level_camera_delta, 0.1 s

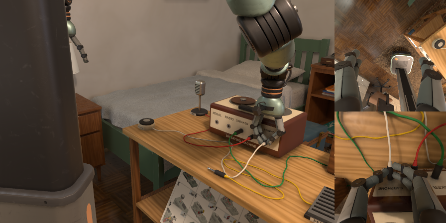R 313 407 854, 1 100 1, -69 0 73, 6, tips 0 -12 143, 12 12 146, -12 12 146. L -399 200 1176, 0 100 0, 99 0 -14, 126, tips 0 75 145, 12 -74 147, -12 -74 147. Base. Camera 476, 0 34 94, 100 1 0

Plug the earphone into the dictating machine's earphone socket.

R488484491500491500503t500498500i500502500m500502500 L500500500500500500500 B500500500
